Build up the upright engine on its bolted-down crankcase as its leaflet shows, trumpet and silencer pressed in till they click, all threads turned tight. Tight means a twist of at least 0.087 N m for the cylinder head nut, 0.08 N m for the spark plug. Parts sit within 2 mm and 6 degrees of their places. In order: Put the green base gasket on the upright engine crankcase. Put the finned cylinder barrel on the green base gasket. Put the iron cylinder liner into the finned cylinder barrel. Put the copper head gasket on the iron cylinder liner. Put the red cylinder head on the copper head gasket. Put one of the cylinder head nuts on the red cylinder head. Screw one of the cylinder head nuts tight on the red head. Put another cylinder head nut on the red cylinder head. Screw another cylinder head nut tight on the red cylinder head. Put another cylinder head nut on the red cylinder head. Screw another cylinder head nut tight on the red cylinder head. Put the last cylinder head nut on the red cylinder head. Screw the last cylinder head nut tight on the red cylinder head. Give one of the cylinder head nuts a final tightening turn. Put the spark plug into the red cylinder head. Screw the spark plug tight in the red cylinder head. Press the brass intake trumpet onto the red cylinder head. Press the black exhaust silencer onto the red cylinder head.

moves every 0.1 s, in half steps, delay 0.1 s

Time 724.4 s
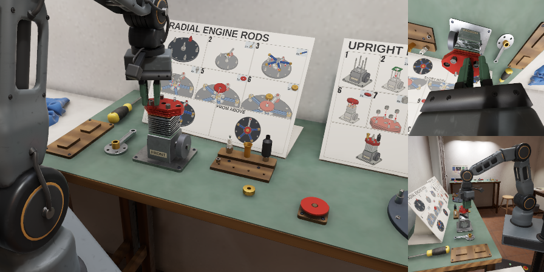C529 R473589444500600501401500484015e446508369

R500500500498382499500
R500500500500382500500
R500500500500382500500
R500500500498382499500
R500500500498382499500
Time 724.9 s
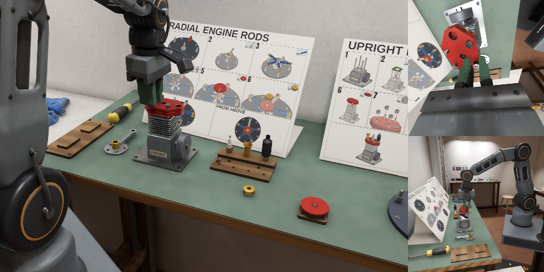C529 R473589444500600501468500405015e446508369

R500500500500390500494
R501498498500432500500
R500498500500474500494
R500500500
hold
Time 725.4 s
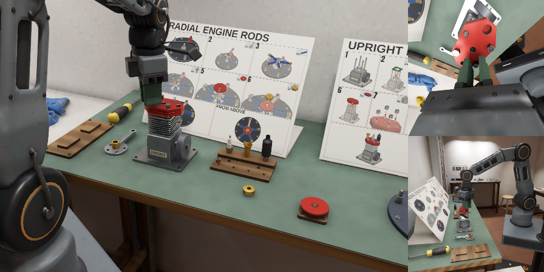C529 R473589444500600500542500409013e446508369

R500500500500502500496
hold
R500500500500500500500
R500500500500508500500
R500500500500548500500
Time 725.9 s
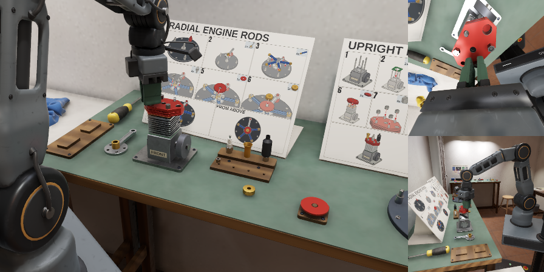C529 R473589444500600500541500409009e446508369

R500500500500592500500
R500500500502614501500
R500500500502616501500
R500500500500616500500
R500500500500616500500
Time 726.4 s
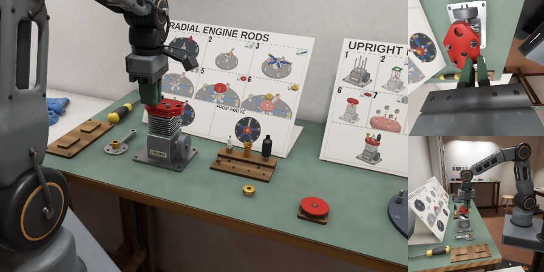C529 R473589444500600500455500411009e446508369

R500500500502618501500
R500500500502618501500
R500500500500616500500
R500500500500616500500
R500500500500616500500
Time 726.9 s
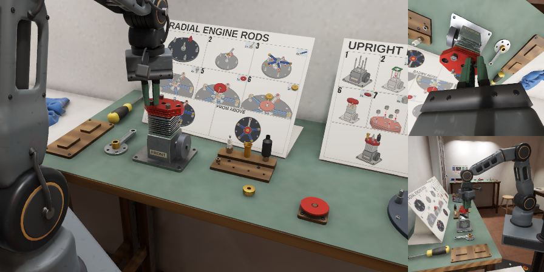C529 R473589444500600500400500498009e446508369

R500500500500618500500
R500500500501618498500
R500500500501618498500
R500500500502618501500
R500500500502618501500
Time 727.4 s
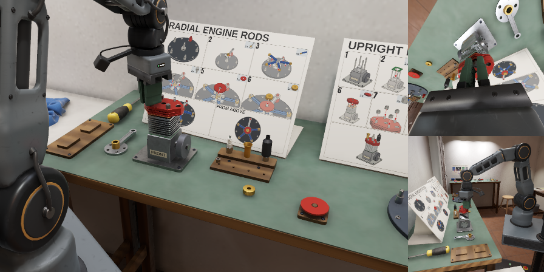C529 R473589444501600500443501582009e446508369

R500500500500618500500
R500500500500618500500
R500500500500616500500
R500500500500616500500
R500500500501618498500
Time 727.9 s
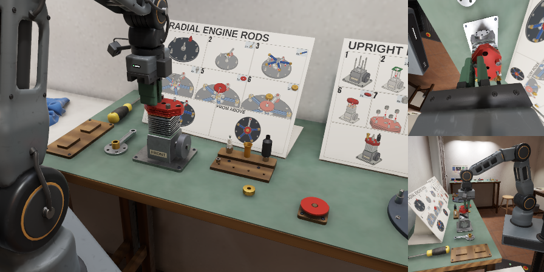C529 R473589444500600499547501588009e446508370

R500500500503618499500
R500500500502616501500
R500500500500608500500
R500500500500570500500
hold
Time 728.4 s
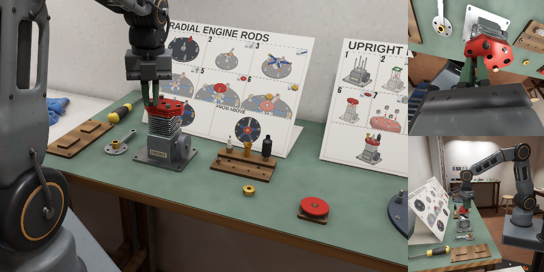C529 R473589444500600499600500495009e446508370

hold
R500500500500500500500
hold
R500500500500500500510
R500500500500500500507
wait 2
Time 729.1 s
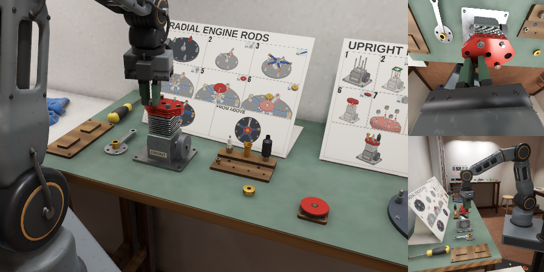C529 R473589444500600499599500490016e446508370

R500500500500492500500
R500500500500454500500
R500500500500412500500
R500500500500390500500
R500500500500388500500
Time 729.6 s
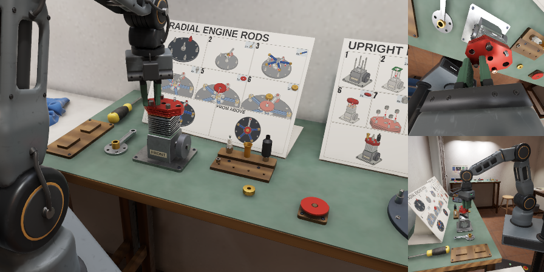C529 R472589444500600500590500543016e446508370

R501500498498388499500
R501500498498386499500
R500500500500386500500
R500500500500388500500
R500500500500388500500
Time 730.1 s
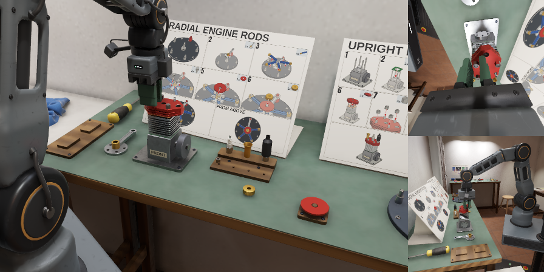C529 R472590444501600500518500598016e446508370

R500500500498386499500
R502500501498388499500
R502500501500388500500
R500500500499388502500
R500500500498388499500
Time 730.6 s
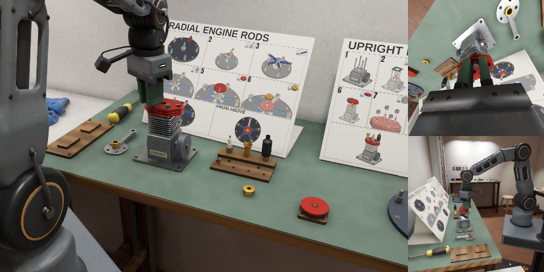C529 R473590444500600500418500557016e446508369

R500500500498386499500
R500500500500388500500
R500500500500388500500
R500500500500388500500
R500500500498386499500
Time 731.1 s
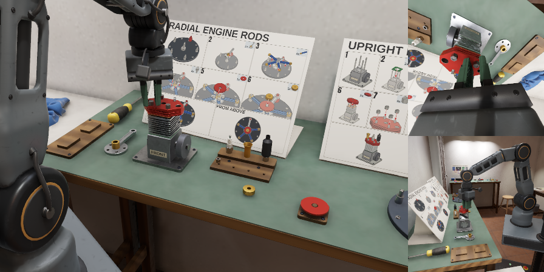C529 R473590444500600501406501467016e446508369

R500500500498394499493
R500500500500434500500
R500498500500476500500
hold
R500500500500500500495
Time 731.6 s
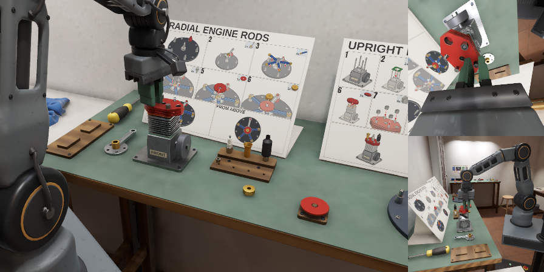C529 R473589444500600500442500418010e446508369

R500500500500502500496
hold
hold
R500500500500508500500
R500500500500546500500
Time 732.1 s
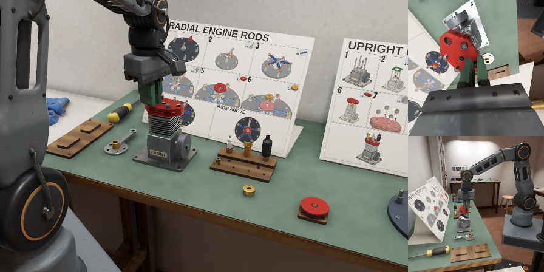C529 R473589444500600500440500420009e446508369

R500500500502590501500
R500500500502610501500
R500500500500614500500
R500500500500614500500
R500500500502614501500
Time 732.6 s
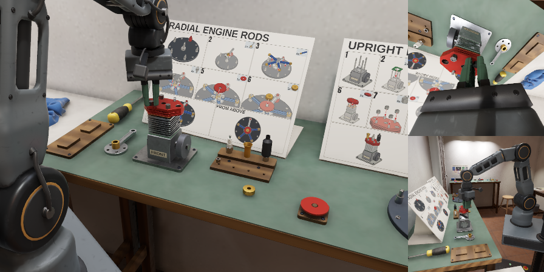C529 R473589444500600500400500492009e446508369

R500500500502614501500
R500500500500614500500
R500500500500614500500
R500500500500614500500
R500500500500614500500
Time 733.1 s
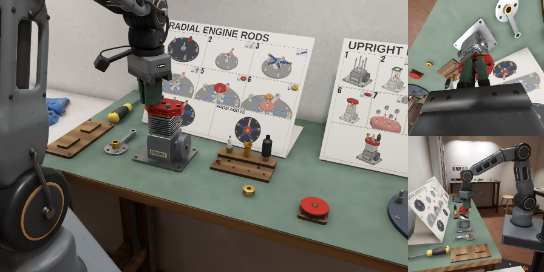C529 R473590444501600500444500583009e446508369

R500500500502614501500
R500500500503614499500
R500500500501606498500
R500500500500568500500
hold
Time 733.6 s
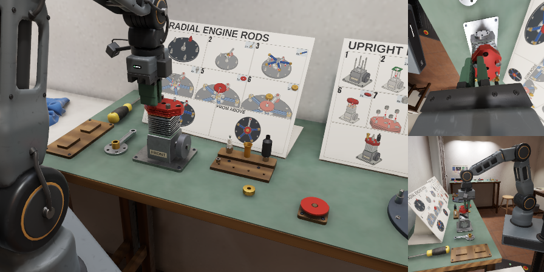C529 R473590444501600499539500592009e446508370

R500500500500504500500
hold
hold
R500500500500548500500
R500500500502594501500
R500500500502602501500
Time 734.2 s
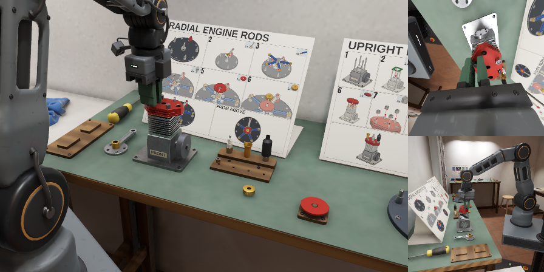C529 R473590444501600499555500583009e446508370

R500500500500592500500
R500500500500582500500
R500500500500574500500
R500500500501564498500
R500500500501556498500
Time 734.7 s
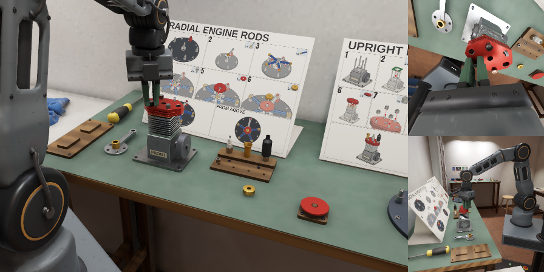C529 R473590444500600499599500511009e446508370

R500500500500534500500
hold
hold
R500500500500500500510
R500500500500500500507
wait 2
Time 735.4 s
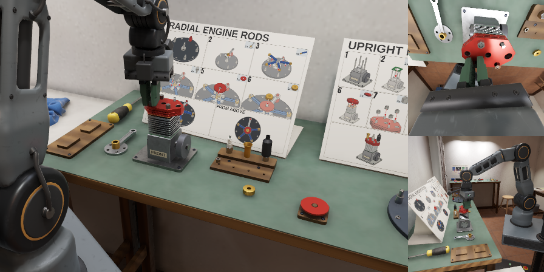C529 R473590444500600499600500490009e446508370

hold
hold
R500500500500492500500
R500500500500452500500
R500500500500408500500
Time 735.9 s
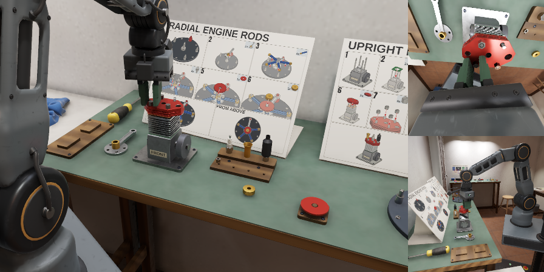C529 R472590444500600499600500497016e446508370

R500500500500386500500
R500500500500384500500
R500500500500384500500
R501500498500384500500
R501498498498382499500
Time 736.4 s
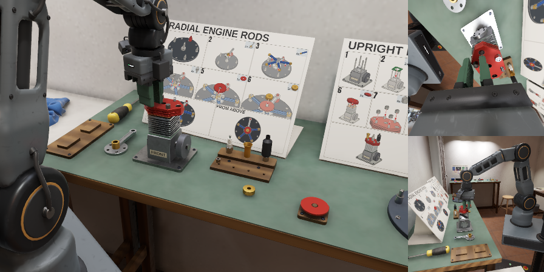C529 R472590444500600500554500584016e446508370

R502498501498382499500
R500500500500384500500
R500502500500382500500
R500500500500382500500
R500500500498382499500
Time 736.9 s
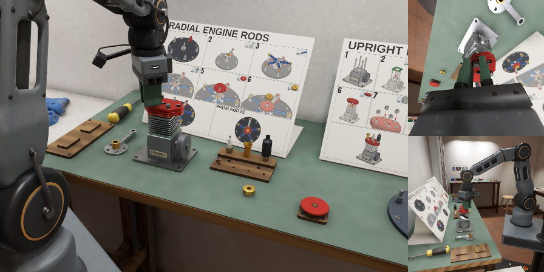C529 R473590444501600500449500586016e446508369

R500500500498384499500
R500500500498382499500
R500500500500382500500
R500500500500384500500
R500500500498382499500
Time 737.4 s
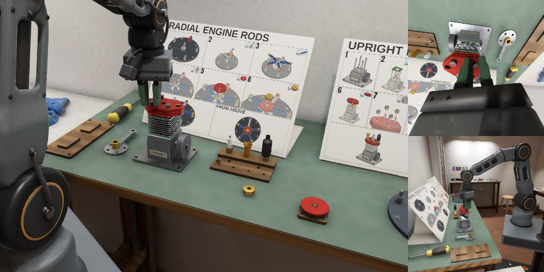C529 R473590444500600501401501484016e446508369

R500500500498382499500
R500500500499382502500
R500498500499384502500
R500500500500384500500
R500500500500382500500
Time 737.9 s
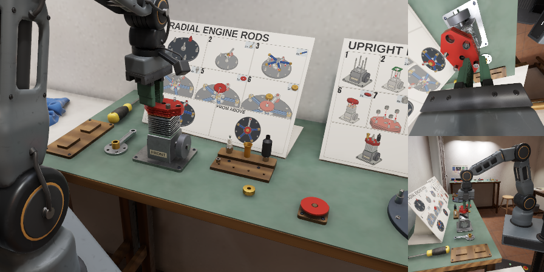C529 R473590444499600500458500409016e446508370

R500500500500382500500
R500500500500390500493
R500500500501430498500
hold
R501500498500496500500
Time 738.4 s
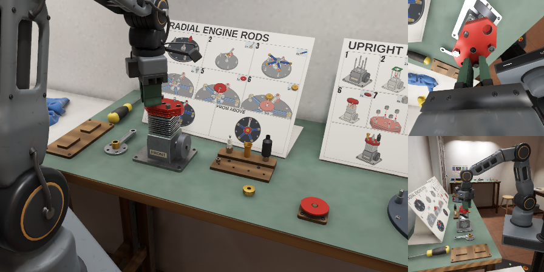C529 R473590444500600500541500409010e446508369

R500500500500500500496
hold
hold
hold
R500500500500544500500
R500500500500584500500
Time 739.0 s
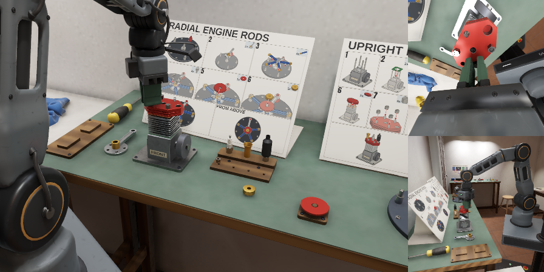C529 R473590444500600500538500408009e446508369

R500500500500594500500
R500500500500584500500
R500500500500552500500
hold
hold
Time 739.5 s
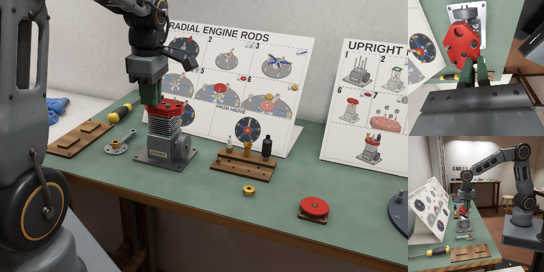C529 R473590444500600500474500404009e446508370

R500500500502502501500
hold
hold
R500500500500544500500
R500500500500584500500
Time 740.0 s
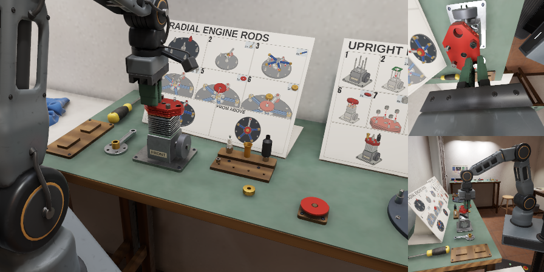C529 R473590444500600500462500407009e446508369

R500500500500596500500
R500500500502584501500
R500500500500552500500
R500500500500520500500
hold
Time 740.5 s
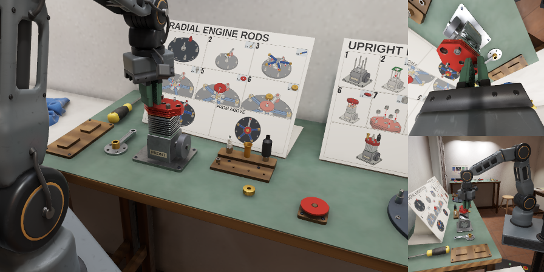C529 R473590444500600500418500443010e446508369

hold
R500500500500500500510
R500500500500500500506
hold
hold
hold
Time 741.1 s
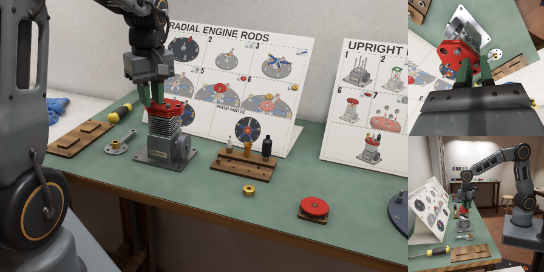C529 R472590444500600500417500444017e446508370

hold
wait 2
R503482499
R507466499500496500500
R525460496500488500500
R552468492500478500500
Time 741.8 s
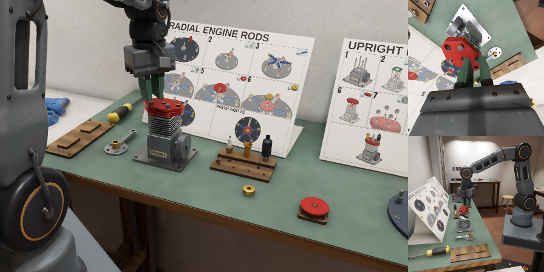C529 R474585444500600500419500442016e445508368

R586490489500466500500
R610512483500456500500
R620530482498452499500
R617542483499452497500
R591560489501462498500
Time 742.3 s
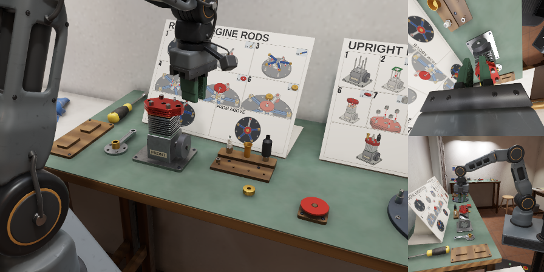C529 R500586440500600500444500417016e453510372

R564578492500474500500
R532592495
R512594500499496497500
R500574500
R500550500
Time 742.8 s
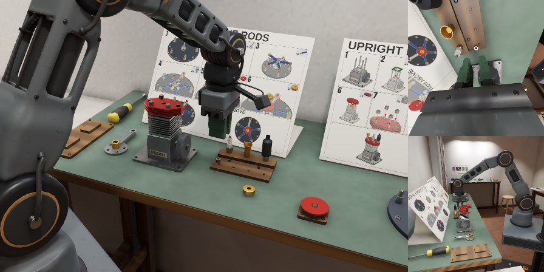C529 R511608439500600500459500409016e464516380

R500524500
R500508500
hold
hold
R500510500
R498522499
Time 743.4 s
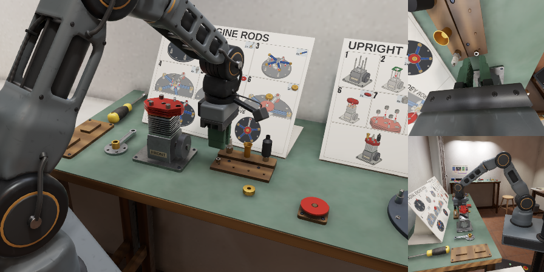C529 R511613439501600500458500409016e465518382

R497538501499502502500
R499544502
R499538502502502501500
R500526500
hold
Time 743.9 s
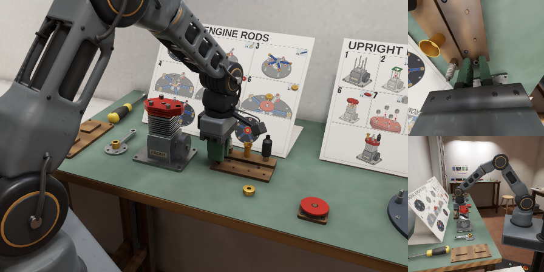C529 R511622439500600500457500410016e468521386

hold
R500500500500500500493
hold
hold
hold
R500500500500500500495
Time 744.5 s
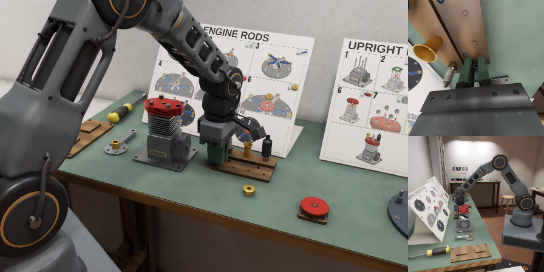C529 R511623439500600500457500410010e468521386

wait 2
R500500500500500500497
R500500500500500500497
R500500500500500500497
R500500500500500500497
R500498500500500500497
R500486500500500500497
R500468500500500500497
R500438500500500500497
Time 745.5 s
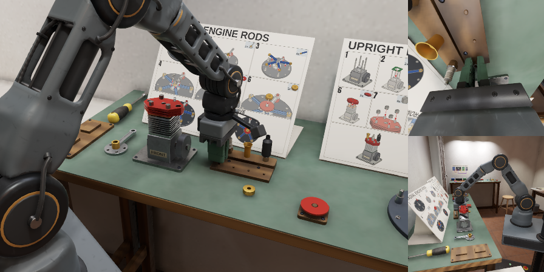C529 R511621439500600500457500410009e468521386

R497416501500496500497
R488404505500484500497
R477404508500470500497
R461406517500444500500
R445414524500420500500
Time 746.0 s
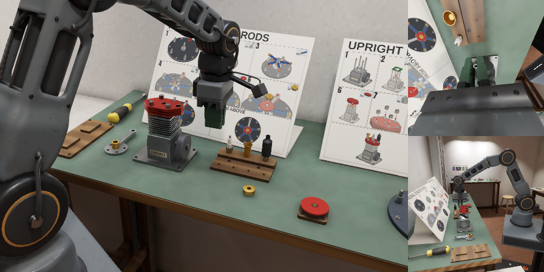C529 R507598440500600501473501404009e461514379

R435430530498406499500
R432446531497402501500
R435454530499404502500
R439462528501410503500
R455488519502434501500
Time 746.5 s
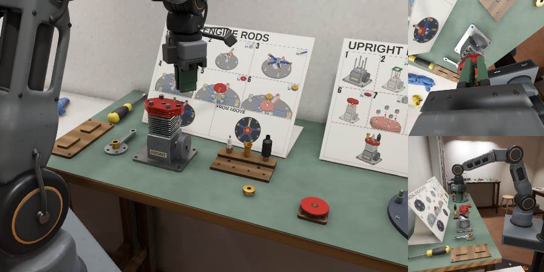C529 R490581448500600500556500417009e452511375

R474514513500460500500
R489528508500482500497
R496532503500494500497
R501522498500500500497
R501508498500502500497
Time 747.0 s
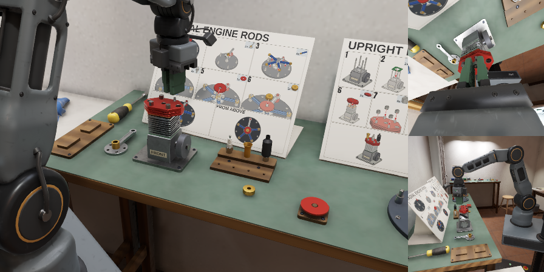C529 R485586450500600500576500435009e451511376

R500500500500500500497
R500498500500500500497
R500498500500500500497
R500500500500500500497
R500500500500500500497
R500500500500500500497
R500500500502500501497
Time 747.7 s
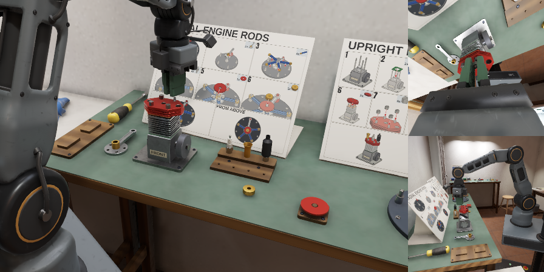C529 R485586450500600500576500435009e451511377

R500500500500500500497
R503500499500500500497
R503500499500500500497
R501500498500500500497
R500500500500500500497
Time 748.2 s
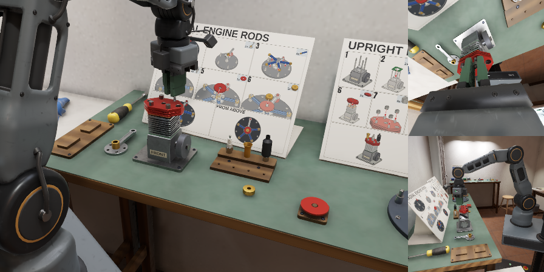C529 R485586450500600500576500435009e451511376

R500500500500500500497
R500500500500500500497
R500498500500500500497
R500500500500500500497
R500504500500500500497
R500510500500500500497
R500512500500500500497
R500512500500500500497
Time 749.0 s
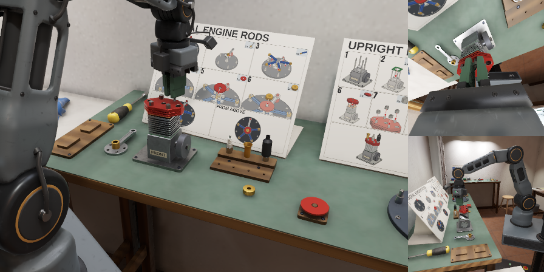C529 R485588450500600500576500435009e451511377

R500506500500500500497
R500502500500500500497
R501500498500500500497
R501500498500500500497
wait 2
R500498500500550500497
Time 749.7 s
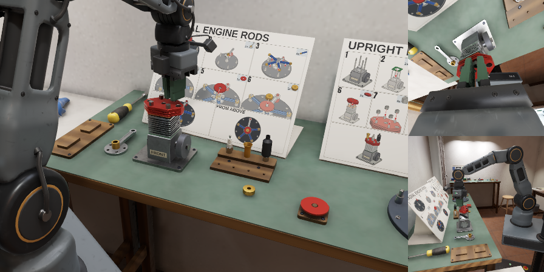C529 R485589450500600500576500435009e451511377

R500498500500600500497
R500498500500618500497
R500498500500620500497
R501498498502620501497
R501498498502618501497
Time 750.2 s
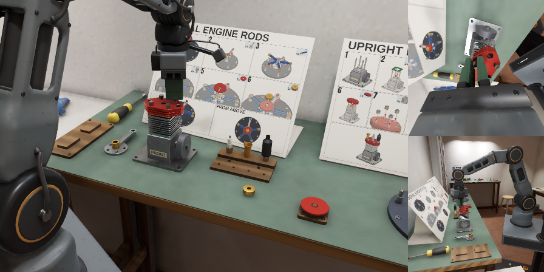C529 R485589450500600500485500401009e451511377

R501498498500620500500
R501498498500620500500
R501498498500620500500
R501498498500618500500
R501498498500618500497
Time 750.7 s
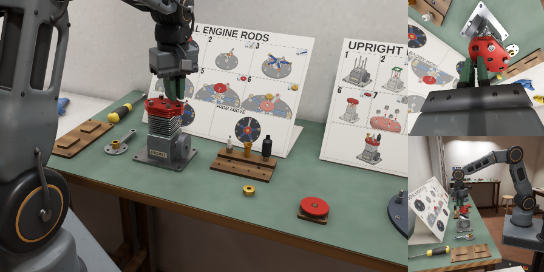C529 R485589451500600501409500459009e451511377

R501498498500620500497
R501498498500620500497
R501498498500620500497
R501498498500620500500
R501498498500620500500
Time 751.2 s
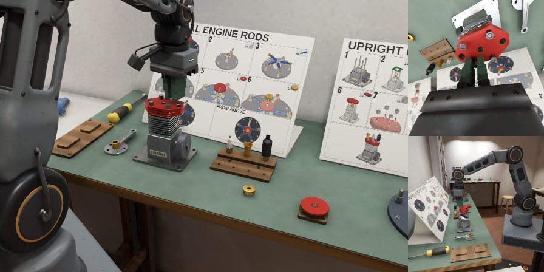C529 R485589451501600500423501564009e451511377

R501498498500620500500
R500498500501620498500
R500498500501620498500
R500498500502620501500
R500498500502618501500
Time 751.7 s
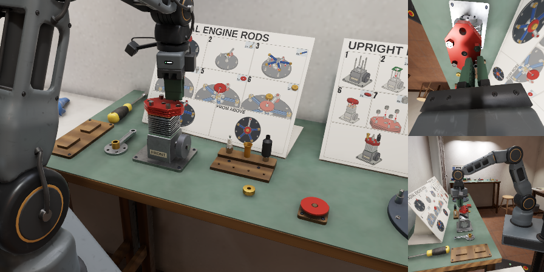C529 R485589450500600499523501597009e451511378

R500498500503620499500
R500498500501620498500
R500498500500620500500
R500498500500620500500
R500498500500612500506
